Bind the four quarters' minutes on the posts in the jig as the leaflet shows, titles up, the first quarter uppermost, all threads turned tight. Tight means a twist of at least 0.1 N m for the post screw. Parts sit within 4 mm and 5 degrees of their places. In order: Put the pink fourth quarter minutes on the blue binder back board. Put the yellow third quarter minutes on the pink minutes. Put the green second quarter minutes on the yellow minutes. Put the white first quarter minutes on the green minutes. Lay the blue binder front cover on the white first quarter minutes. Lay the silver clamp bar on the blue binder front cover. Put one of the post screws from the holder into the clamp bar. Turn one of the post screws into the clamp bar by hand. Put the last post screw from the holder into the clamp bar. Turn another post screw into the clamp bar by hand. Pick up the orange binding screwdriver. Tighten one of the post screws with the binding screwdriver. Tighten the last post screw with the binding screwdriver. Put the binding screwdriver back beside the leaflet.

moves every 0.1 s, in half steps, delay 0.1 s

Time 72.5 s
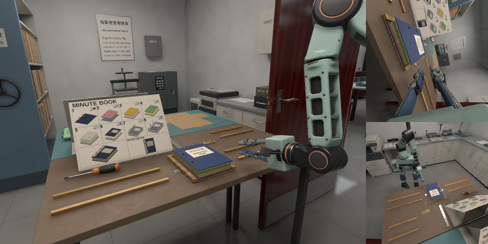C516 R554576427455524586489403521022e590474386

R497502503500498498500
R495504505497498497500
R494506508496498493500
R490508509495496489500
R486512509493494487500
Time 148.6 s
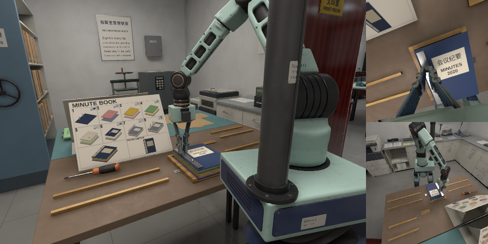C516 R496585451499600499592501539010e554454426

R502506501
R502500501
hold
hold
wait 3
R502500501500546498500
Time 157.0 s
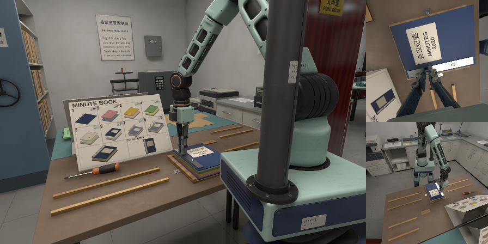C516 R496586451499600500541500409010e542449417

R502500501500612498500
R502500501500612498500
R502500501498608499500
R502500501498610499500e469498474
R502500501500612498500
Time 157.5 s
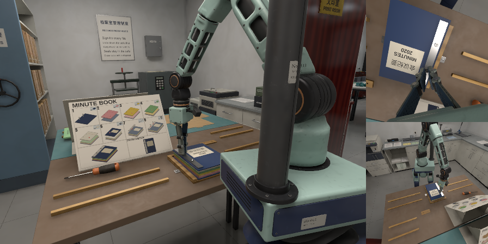C516 R496586451499600500443500418010e535448411

R504500501500612498500
R504500501498612499500
R504500501500612498500
R504500501500608498500
R504500501500610498500
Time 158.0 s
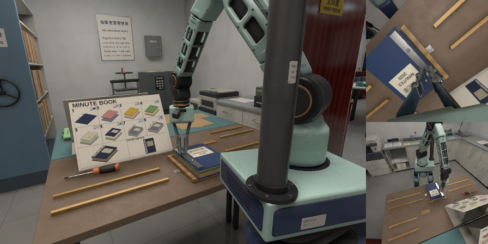C516 R496586451499600500400499507010e528448404

R504500501500610498500
R504500501500610498500
R504500501500612498500
R504500501500610498500
R504500501500610498500
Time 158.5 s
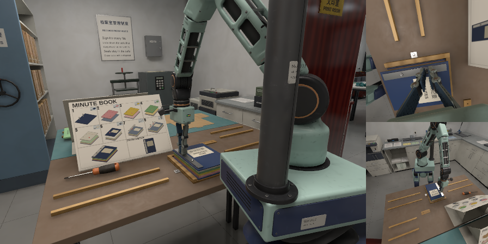C516 R496586451499600500464500593010e519450397

R504500501500602498510
R504500501500564498509
R504500501498524499500
R502502500
R500502500500492500500
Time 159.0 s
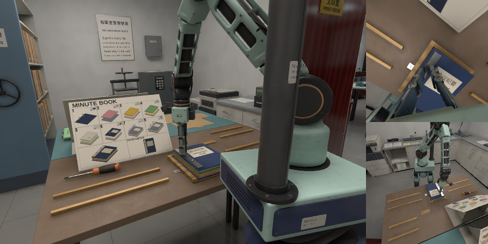C516 R496585451499600499523501597019e516451394

R500502500500454500500
R498502500500414500500
R498502500500394502500
R498502499500390502500
R498502499500390500500
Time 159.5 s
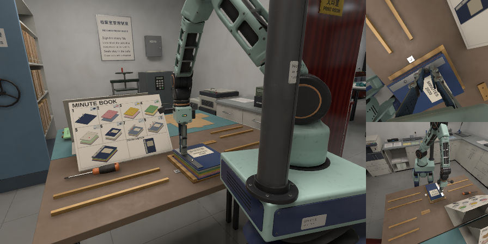C516 R497585451500600500460500592019e521449399

R498502499500392500500
R500502498498390500500
R500502500498390500500
R500502500499390502500
R500502498499392502500
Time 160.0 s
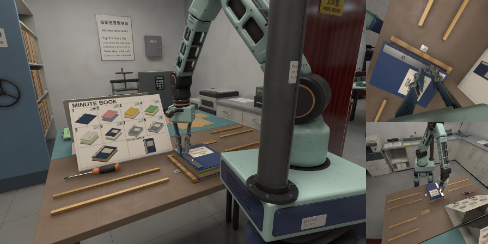C516 R496585451500600500403500522019e527448404

R500502498500392500500
R500502500500394500500
R500502500498392500500
R502502500498390500500
R498502500500392502500
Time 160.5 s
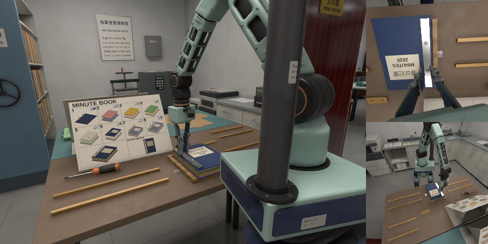C516 R497585451500600499430500428019e534448410

R498502499500392502500
R498502500500390502500
R500502500500390500500
R500502500500392500500
R498502500498394500500
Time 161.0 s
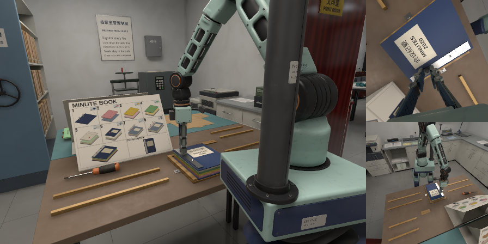C516 R496585451500600500526500404019e541449416

R500502500498392500500
R500502500500392502500e523508521
R500502500500390502500
R500502498500390500500
R500502500500392500500
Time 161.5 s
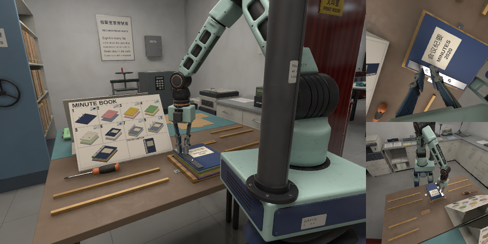C516 R496586451500600500598500482019e550452423

R500502500498398500500
R502502500498436500500
hold
R500500498500498500500
R500500500500500500481
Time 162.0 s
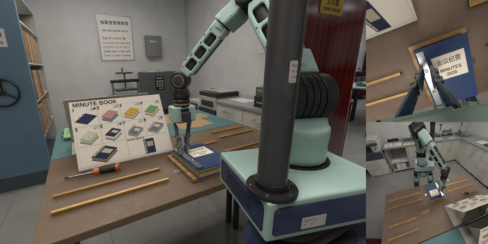C516 R496586451500600499592501540019e554454427

hold
hold
R502500501
hold
R502500501
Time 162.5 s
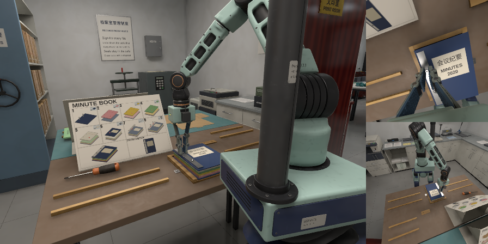C516 R496586451499600499591501540010e554454427

hold
hold
R502500501500546500500
R502500501500592498500
R502500501500608498500
R502500501500610498500
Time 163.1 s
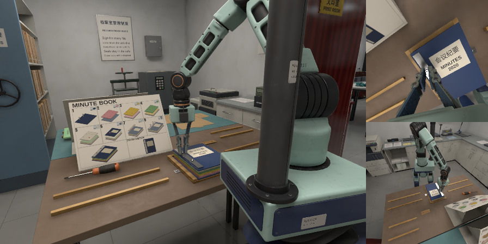C516 R496586451499600499600501508010e552453425

R502500501501610498500
R502500501499608496500
R502500501499610496500
R502500501500608498500
R502500501500610498500
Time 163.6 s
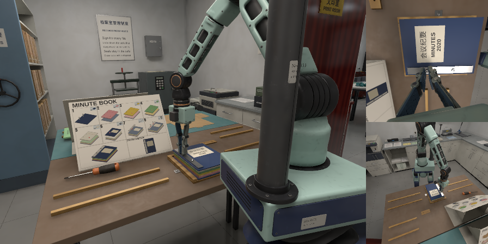C516 R496586451499600499558500419010e544450418

R502500501500608498500
R502500501500610498500
R502500501500610498500
R502500501500608498500
R502500501500608498500
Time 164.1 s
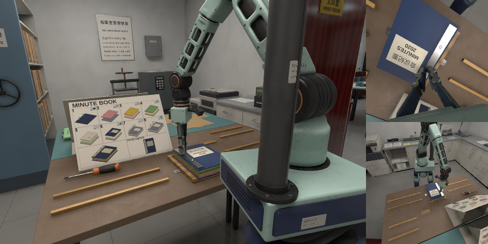C516 R496586451499600500460499408010e537448412

R502500501500610498500
R502500501500610498500
R502500501500610498500
R504500501500610498500
R504500501500610498500
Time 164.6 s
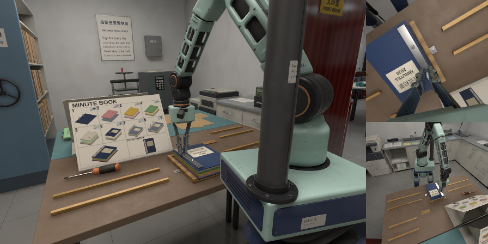C516 R496586451499600499400499497009e528448405

R504500501500610498500
R504500501501610498500
R504500501499608496500e465508471
R504500501500608498500
R504500501500610498500
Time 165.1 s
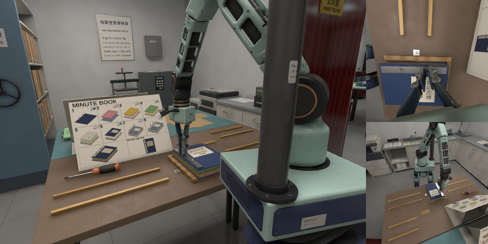C516 R496586451499600499438500578009e522449400

R504500501499610496500
R504500501499600496510
R504500501500562498500
hold
R500502500
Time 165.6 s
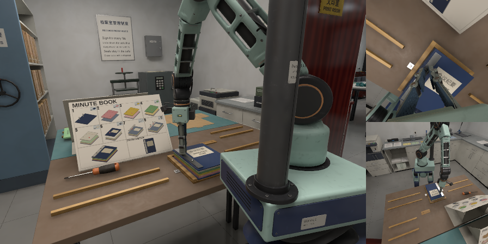C516 R496585451499600499521501598019e516451395

R500502500500492498500
R500502500500454500500
R498502500500414502500
R498502499500394502500
R500502498500390500500
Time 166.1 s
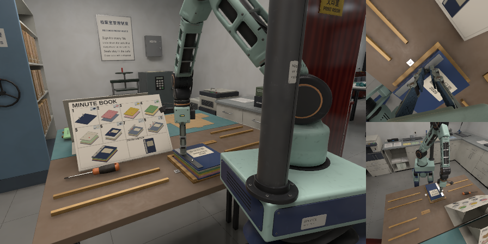C516 R497585451499600500490500599019e518450396

R498502499500388500500
R498502500498390500500
R500502500499392502500
R500502498499390502500
R500502498500392500500
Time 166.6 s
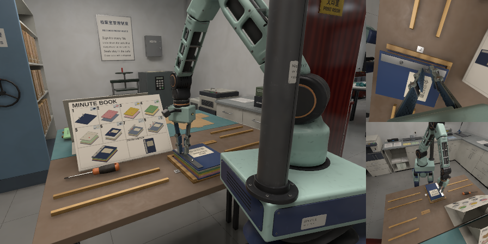C516 R496585451500600500409500542019e526448403

R498502500500390500500
R500502500498390500500
R501502498498392500500
R501502498500392500500
R500502498500392502500
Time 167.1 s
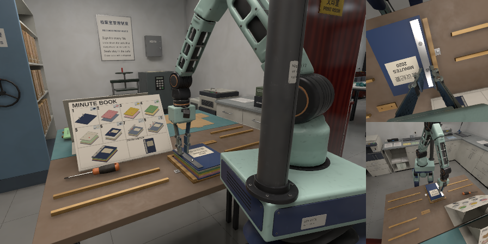C516 R496585451500600500417500444019e533448408

R498502500499390502500
R500502502500392500500
R498502500500394500500
R498502499500394502500
R500502500500392502500
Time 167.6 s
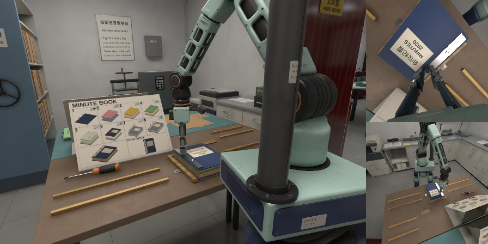C516 R496585451500600500505500400019e540449414

R500502500500390500500
R500502500500390500500
R500502500498392500500
R500502500498392500500
R500502500500392502500e523512521
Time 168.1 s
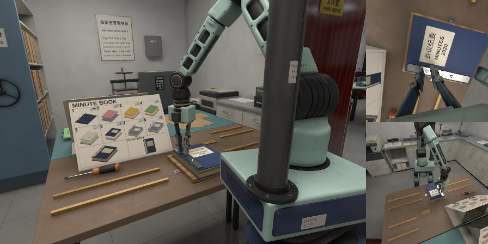C516 R496586451500600500588500453019e547451421

R500502500500392502500
R500502498500398500500
R500502500500438500500
hold
R500500500498498500500
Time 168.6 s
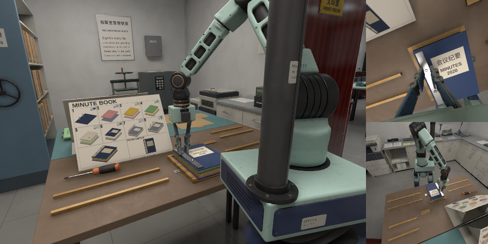C516 R496586451500600500592500539019e553454426

R500500500498500500481
R500500500500500500500
R500500500
hold
hold
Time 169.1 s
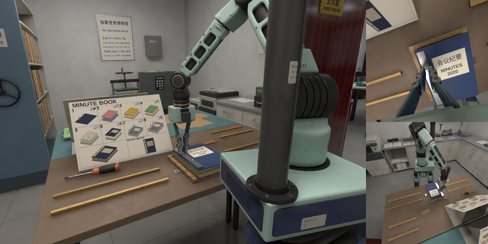C516 R496586451499600499592501540010e554454427

R502500501
hold
hold
R502500501500546500500
R502500501500592498500
R502500501500608498500
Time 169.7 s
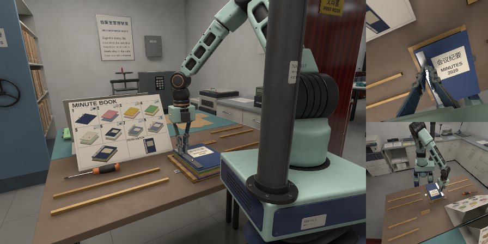C516 R496586451499600499596501528009e553453426

R502500501500608498500
R502500501500610498500
R502500501500610498500
R502500501501612498500
R502500501499610496500
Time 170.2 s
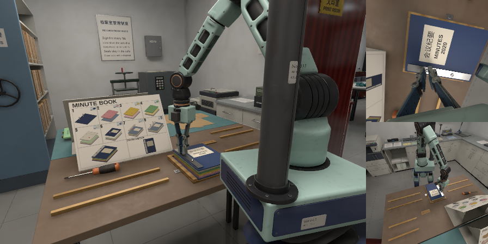C516 R496586451499600499574500433009e545450419

R502500501499610496500
R502500501500608498500
R502500501501608498500
R502500501500610498500
R502500501500610498500
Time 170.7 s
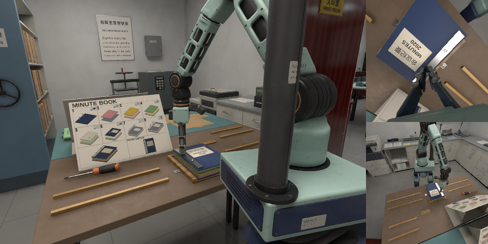C516 R496586451499600499480499402009e538448413

R504500501500610498500
R504500501500608498500
R504500501500608498500
R502500501500610498500
R502500501500610498500
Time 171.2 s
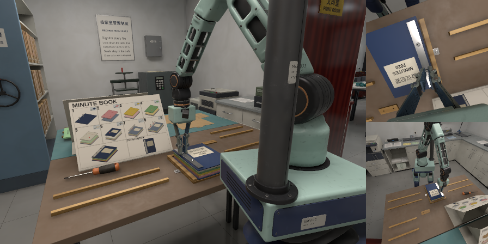C516 R496586451499600499403499477009e530448406

R504500501500608498500
R504500501500608498500
R504500501499610496500
R502500501499608496500
R502500501500608498500
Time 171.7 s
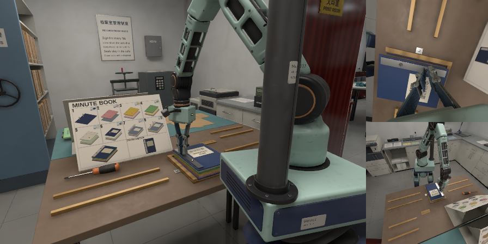C516 R496586451499600499423500564009e524449402

R504500501500608498500
R504500501500610498500e463512472
R502500501499600496510
R502500501500564498500
hold
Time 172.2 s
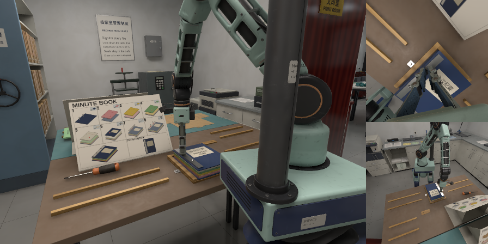C516 R496585451499600499518501598014e515451394

R502502500501504498500
R500502500501492498500
R500502500500454500500
R500502500498414500500
R500502498500394500500
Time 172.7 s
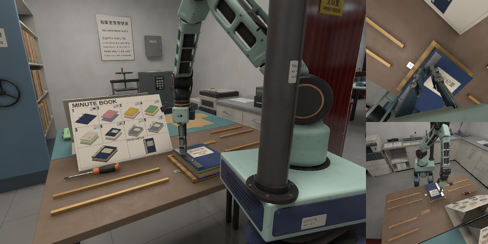C516 R496585451500600500509500600019e516451395

R498502499500388502500
R498502499498388500500
R498502500498390500500
R500502498500392502500
R500502498500394502500
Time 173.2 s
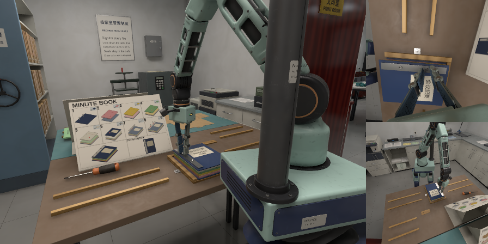C516 R496585451500600500419500559019e524449401

R500502498498390500500
R500502502498392500500
R500502502500392500500
R500502498500392500500
R500502498498392500500
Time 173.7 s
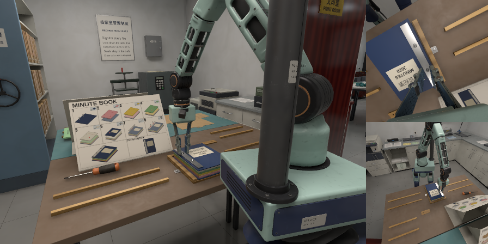C516 R496585451500600500408500462019e531448407

R502502500498390500500
R500502500500392502500
R498502500500392502500
R498502500500394500500
R498502500500392500500
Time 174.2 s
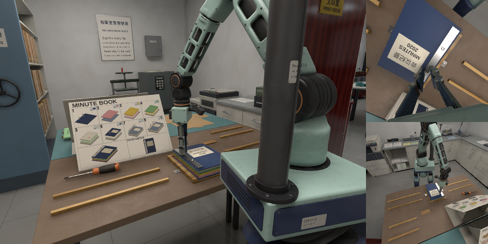C516 R496585451500600500485500401019e538448413

R498502500498390500500
R500502500498392500500
R500502500500394502500
R500502498500392502500
R500502500500392500500
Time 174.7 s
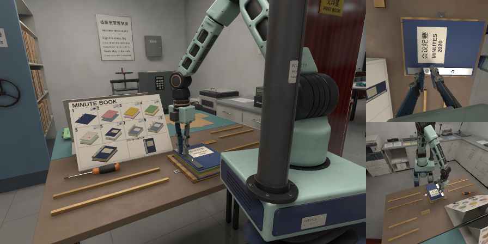C516 R496586451500600500583500444019e547450421

R500502502500390500500
R500502500498392500500
R500502498498398500500
R502502500500438500500
R502500500500478500500
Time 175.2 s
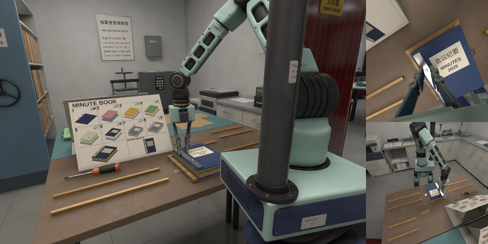C516 R496586451500600499595500531019e553454427

hold
R500502500500500500481
hold
hold
hold
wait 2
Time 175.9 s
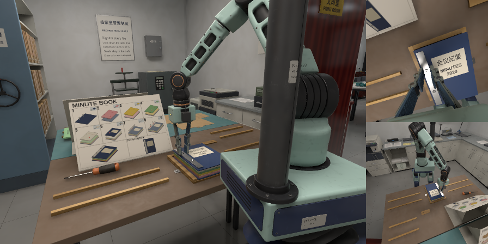C516 R496586451500600500592500540018e554454427

hold
R502500501
hold
hold
hold
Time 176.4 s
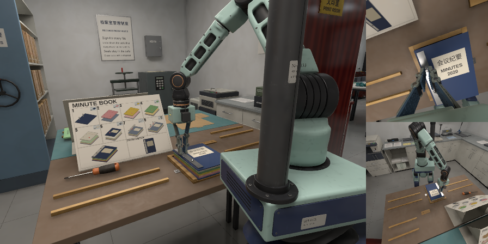C516 R496586451500600500592500540009e554454427

hold
R502500501500546500500
R502500501500592500500
R502500501500608498500
R502500501500610498500
R502500501500610498500
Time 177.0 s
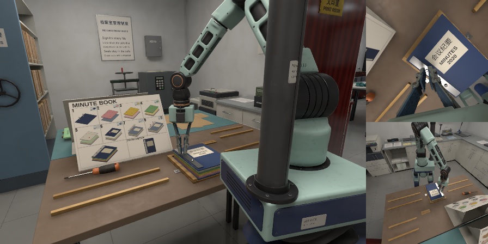C516 R496586451499600499595501468009e549451422

R502500501500610498500
R502500501500612498500
R502500501499610496500
R502500501499612496500
R502500501500610498500
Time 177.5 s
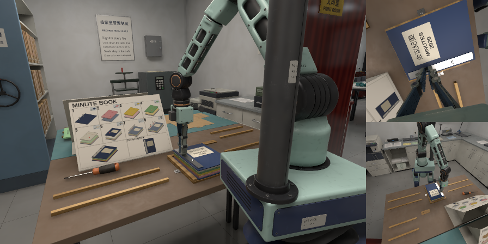C516 R496586451499600499520499402009e541449416

R502500501500608498500
R502500501500610498500
R502500501500610498500
R502500501501610498500e466498471
R502500501500610498500
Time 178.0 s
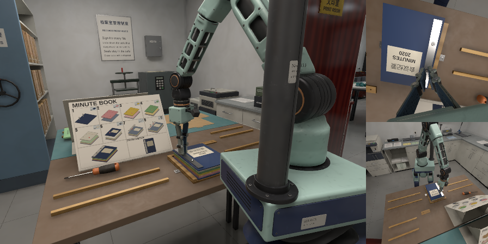C516 R496586451499600499434499425009e536448411

R502500501500608498500
R502500501500610498500
R502500501500610498500
R502500501500610498500
R502500501501610498500
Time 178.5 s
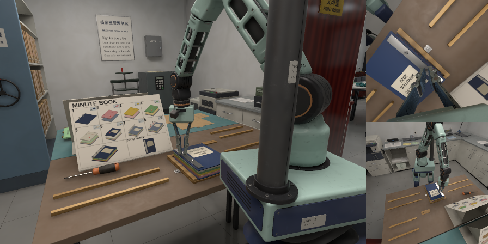C516 R496586451499600499402499518009e528448405

R504500501501610498500
R504500501500604498500
R502500501500578498500
R502500501500554498500
R500500500500490500500
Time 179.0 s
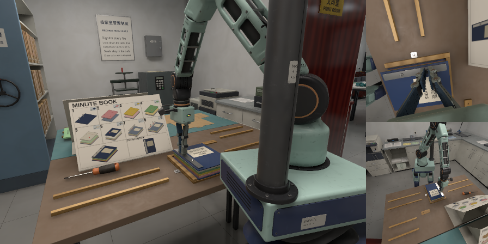C516 R496586451499600499450500587009e522449400

hold
hold
hold
hold
R500500500500500500517
hold
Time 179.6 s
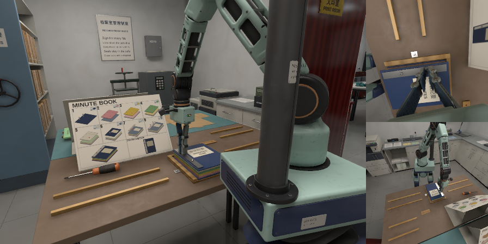C516 R496586451499600499442500582009e522449400

hold
hold
hold
hold
R500500500
R500488500
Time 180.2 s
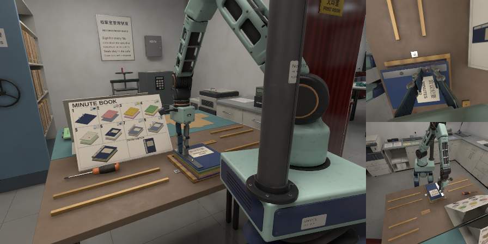C516 R496585451499600499443500582026e522449400

R500478500
R500482500
hold
hold
R455498494491504512522
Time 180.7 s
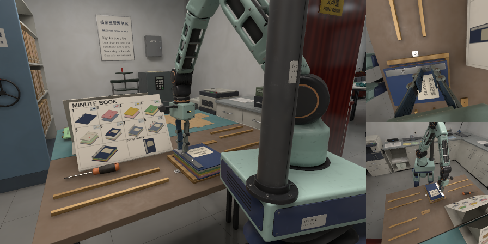C516 R496582451499600499443500582026e524447398

R412494486483508524500
R396494485482508529500
R395496483482508529500
R394498484481508531500
R394502486481508531500
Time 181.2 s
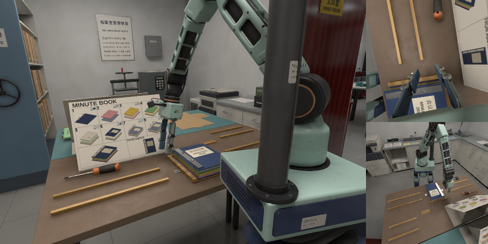C516 R476581448480597488447500585048e524451405

R394502486483510533500
R396504485483510533500
R394506484483508533500
R396508485485508532500
R396510485485510534500
